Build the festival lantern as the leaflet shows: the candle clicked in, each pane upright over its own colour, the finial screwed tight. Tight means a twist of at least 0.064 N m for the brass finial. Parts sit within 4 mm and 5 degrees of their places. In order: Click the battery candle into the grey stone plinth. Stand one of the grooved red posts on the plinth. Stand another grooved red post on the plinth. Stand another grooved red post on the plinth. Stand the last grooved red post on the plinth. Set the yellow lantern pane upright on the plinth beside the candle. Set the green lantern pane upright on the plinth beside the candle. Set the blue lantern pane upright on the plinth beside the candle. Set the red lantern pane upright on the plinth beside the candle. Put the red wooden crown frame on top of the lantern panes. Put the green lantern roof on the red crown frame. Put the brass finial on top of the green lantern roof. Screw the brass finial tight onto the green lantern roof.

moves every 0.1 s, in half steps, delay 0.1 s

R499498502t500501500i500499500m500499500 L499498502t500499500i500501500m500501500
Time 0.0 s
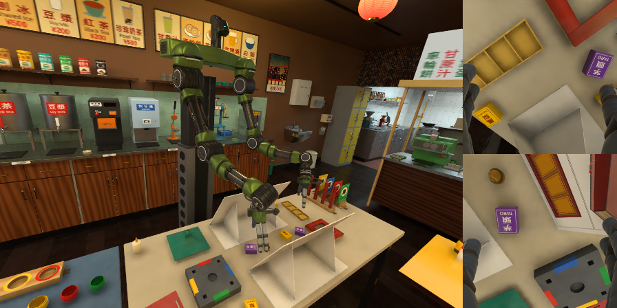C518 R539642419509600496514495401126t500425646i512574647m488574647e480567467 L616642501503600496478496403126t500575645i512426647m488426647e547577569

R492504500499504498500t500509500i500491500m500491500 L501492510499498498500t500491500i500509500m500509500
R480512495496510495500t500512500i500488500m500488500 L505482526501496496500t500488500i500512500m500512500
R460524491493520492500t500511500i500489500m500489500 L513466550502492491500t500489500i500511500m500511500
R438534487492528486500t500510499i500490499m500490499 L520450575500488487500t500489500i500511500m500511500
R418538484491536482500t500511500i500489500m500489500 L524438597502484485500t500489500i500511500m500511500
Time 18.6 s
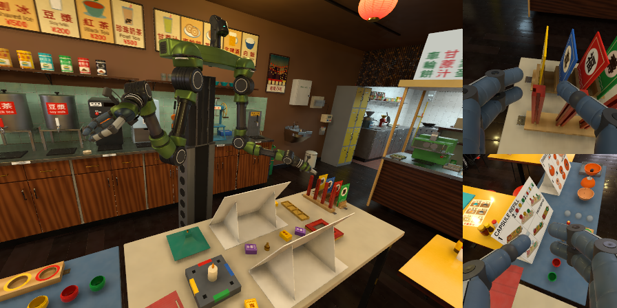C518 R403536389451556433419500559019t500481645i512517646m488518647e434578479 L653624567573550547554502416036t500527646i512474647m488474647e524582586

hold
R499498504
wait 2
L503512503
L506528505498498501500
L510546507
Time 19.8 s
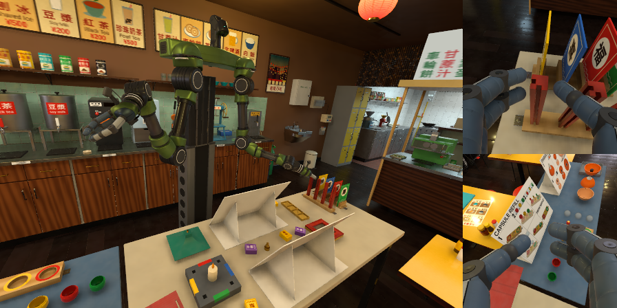C518 R403536389451556433419500559019t500481645i512517646m488518647e434578479 L656635569572550548555501416027t500523646i512478647m488478647e528582585

Lt500495500i500506500m500506500
Lt500495500i500506500m500506500
Lt500495500i500506500m500506500
Lt500499500i500501500m500501500
Lt500493497i500505498m500505498
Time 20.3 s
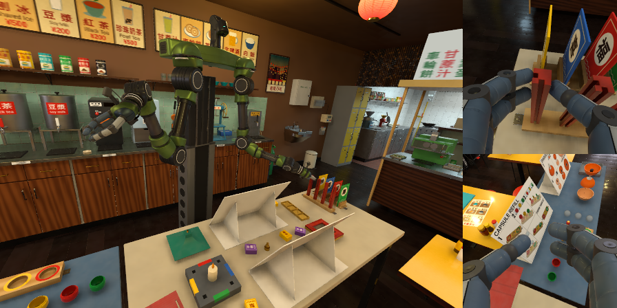C518 R403536389451556433419500559019t500481645i512517646m488518647e434578479 L656637569572550548555501416015t500517646i512485647m488485648e528582585

Lt500487494i500510496m500510496
Lt500482492i500514494m500514494
L501498502t500484493
L501488502t500484493i500514494m500515494
L501476502
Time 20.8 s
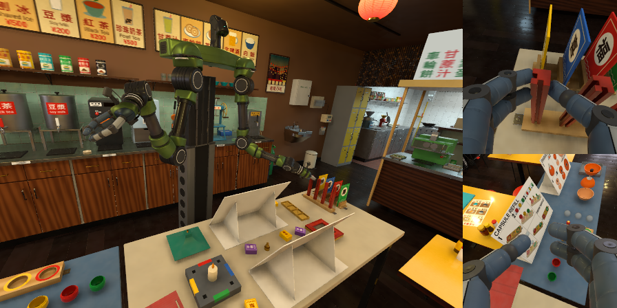C518 R403536389451556433419500559019t500481645i512517646m488518647e434578479 L656637569572550548555501416012t500515645i512486647m488486647e528582585

L499460502
L499448502
L499446502
L499454502
L499472502
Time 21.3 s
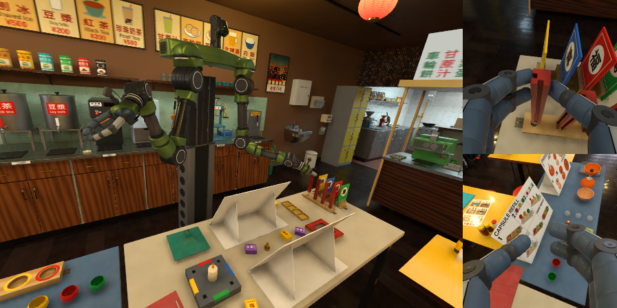C518 R403536389451556433419500559019t500481645i512517646m488518647e434578479 L656628569572550548555501416012t500515645i512486647m488486647e527582585

hold
hold
hold
L498480501502502499500
L498458499502508499500
L492434494501518502500
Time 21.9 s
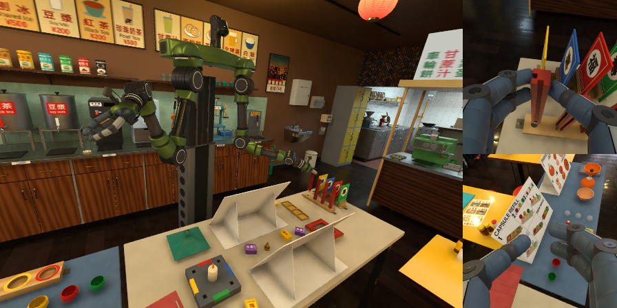C518 R403536389451556433419500559019t500481645i512517646m488518647e434578479 L656625569572550548554502416012t500515645i512486647m488486647e526582586

L487418491502530506500
L483416486502538506500
L482422482502544506500
L482436480501548504500
L480448481499548502500
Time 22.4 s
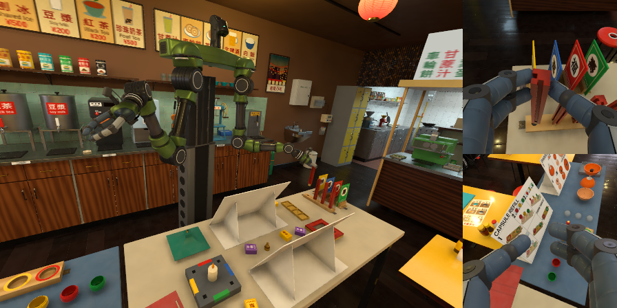C518 R403536389451556433419500559019t500481645i512517646m488518647e434578479 L653611566578552534537504407012t500515645i512486647m488486647e520583588

R501498502 L478460483498548501500
L477470486498548499500
L476478488498548499500
L474484489498548499500
L471492492498548499500
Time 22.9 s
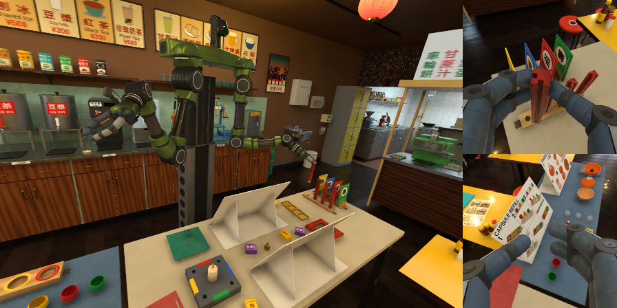C518 R403536389451556433419500559019t500481645i512517646m488518647e434578479 L649602562585553505503504400012t500515645i512486647m488486647e517582588

L469496493498548499500
L467500495497548497500
L465502496497546497500
L466504498497544497500
L468506497498542499500
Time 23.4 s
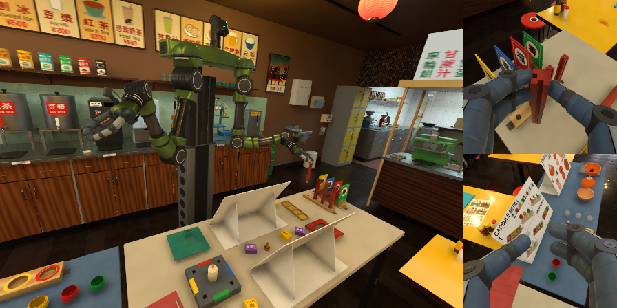C518 R403536389451556433419500559019t500481645i512517646m488518647e434578479 L643602559582552475470503405012t500515645i512486647m488486647e517582587

L473506500498534499500
L479504500499526498500
L486502502500516500500
hold
hold
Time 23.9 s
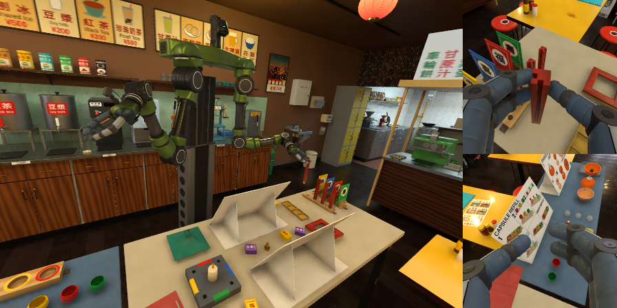C518 R403535389451556433419500559019t500481645i512517646m488518647e434578479 L637603558575550456448502414012t500515645i512486647m488486647e519582587

hold
hold
B500500498
B499501494
B498502488
B497503480
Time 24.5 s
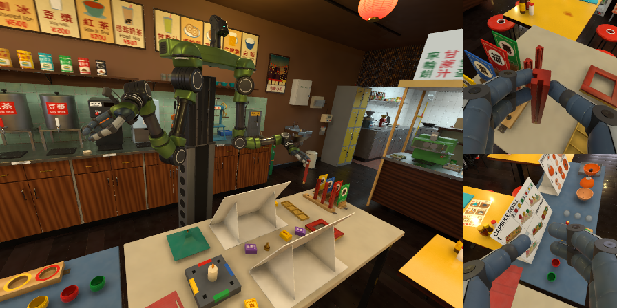C518 R402536390450556433420500560019t500481645i512517646m488518647e433578479 L637603556574551455447502415012t500515645i512486647m488486647e520583587

B496504473
B495506467
B495507461
B494508454
B493508448
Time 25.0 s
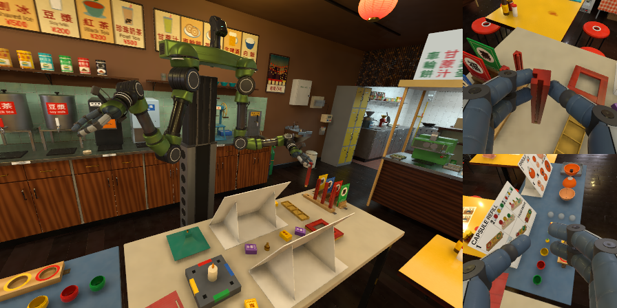C518 R384536401444556439426500568019t500481645i512517646m488518647e425578486 L636603542569550448438502421012t500515645i512486647m488486647e523583585

L501500502 B492509443
B492510438
B491511433
B490512429
B490513425
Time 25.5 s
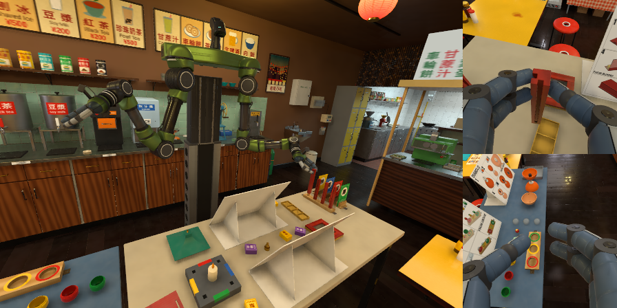C518 R352536429432556452443500582019t500481645i512517646m488518647e411578504 L629603513556551434423502437012t500515645i512486647m488486647e528583579

Lt500485494i500514494m500515493 B490513422
B489514419
B489514417
B489514415
B489514414
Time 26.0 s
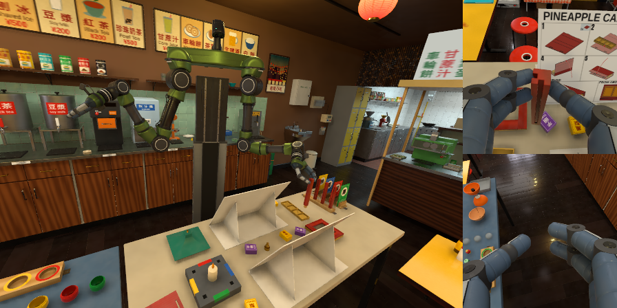C518 R321536477421556474469500595019t500481645i512517646m488518647e399578532 L610603478534551421408502461012t500515645i512486647m488486646e532583570

B488515413
B488515413
B489515414
B489514415
B489514416
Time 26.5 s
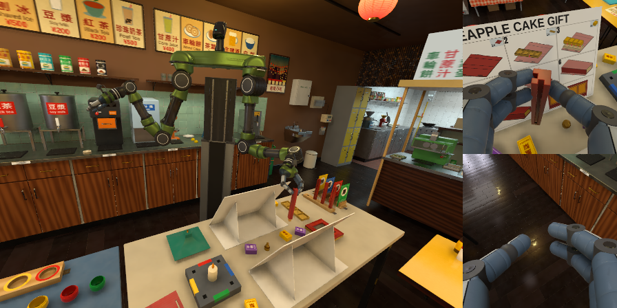C518 R304536538417556500500500600019t500481645i512517646m488518647e395578565 L578603447508551414400502492012t500516645i512486647m488486646e533583559

B489514419
B490514422
B490513425
B490512428
B491511432
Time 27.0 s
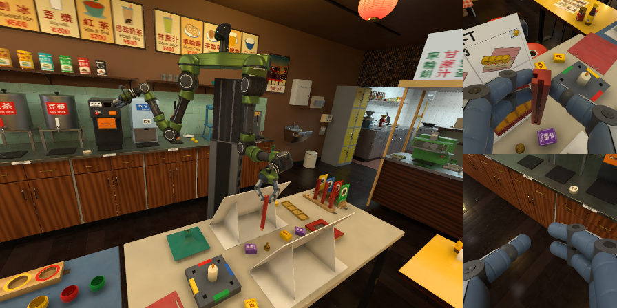C518 R306536596421556524530500596019t500481645i512517646m488518647e401578595 L542603429482551416402502522012t500516645i512486647m488486646e532583549

B492510437
B492509442
B493509447
B494508453
B494507459
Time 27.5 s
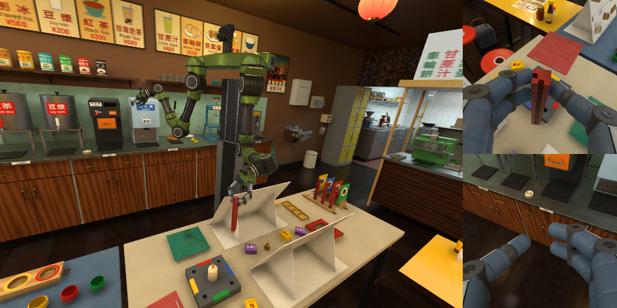C518 R319536639428556542550500586019t500481645i512517646m488518647e411578617 L511603423464551422410502544012t500516645i512486647m488486646e528583542

B495505466
B496504472
B497503479
B498503486
B499501493
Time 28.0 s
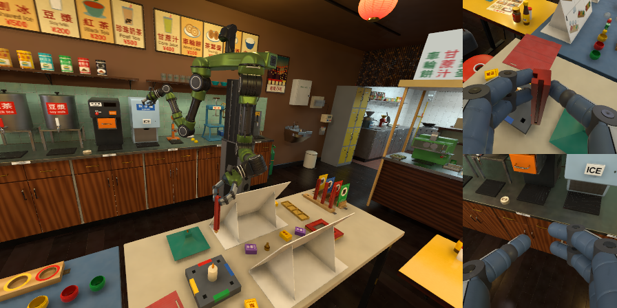C518 R330535660434556550560500580019t500481645i512517646m488518647e419578627 L494603423454551427416502554012t500516645i512486647m488486646e526583539

hold
hold
hold
hold
hold
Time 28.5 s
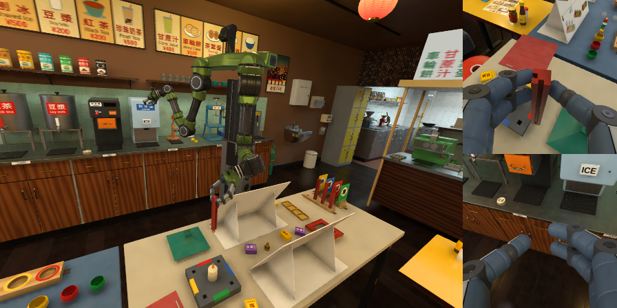C518 R331536662434556551562500579019t500481645i512517646m488518647e420578628 L493603423453551427417502555012t500516645i512486647m488486646e526583539

L494508487500506500500
L485520469500514500500
L469536443500524500500
L456550421500532500500
L447560405500538500500
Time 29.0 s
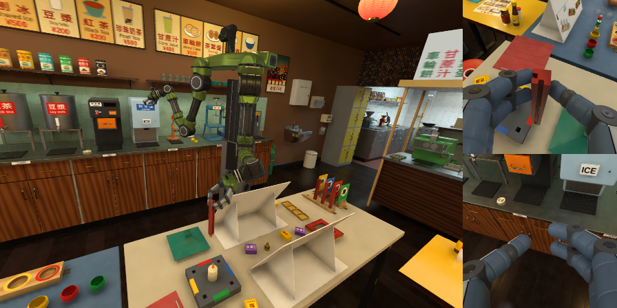C518 R331536662434556551561500579019t500481645i512517646m488518647e420578628 L489607417447550432422502562012t500516645i512486647m488486646e526582532

L446562401500540500500
L452556414500538500500
L462548434500532500500
L474542462502522499500
L486542481502514499500
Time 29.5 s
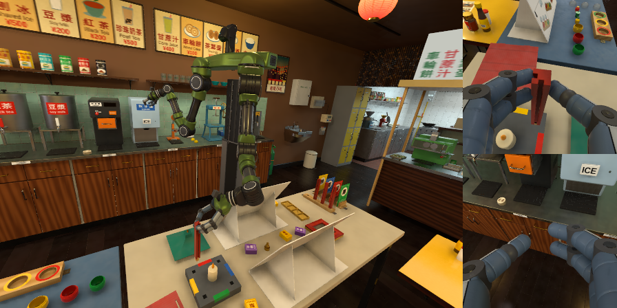C518 R331535661434556551561500579019t500481645i512517646m488518647e420578628 L479619399431550447440502580012t500516645i512486647m488486646e527575501

L494544493
L499546498
L500534500
hold
L502506501
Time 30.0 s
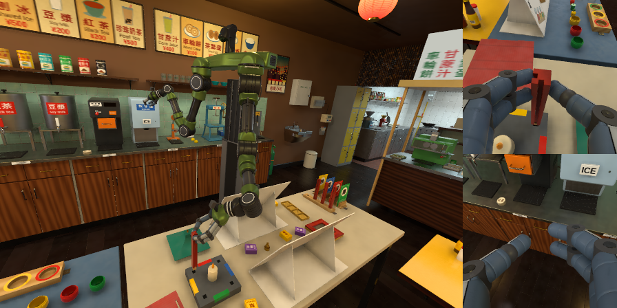C518 R331535662434556551562500579019t500481645i512517646m488518647e420578628 L477628397429550451444502583012t500516645i512486647m488486646e526570491

hold
hold
hold
L498500501
L496502501500502500500
L496504501
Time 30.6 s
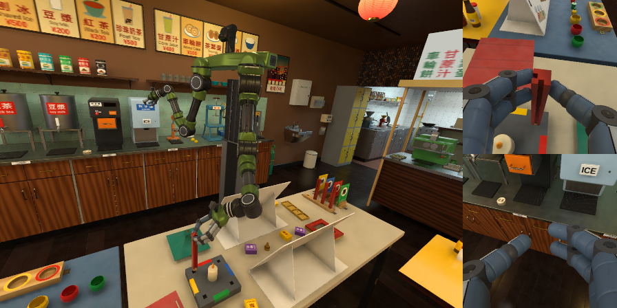C518 R331535662434556551562500579019t500481645i512517646m488518647e420578628 L477628397429551451444502583012t500516645i512486647m488486646e526570491

L498506501
L500510500
L501512502
L501518504
L501520504
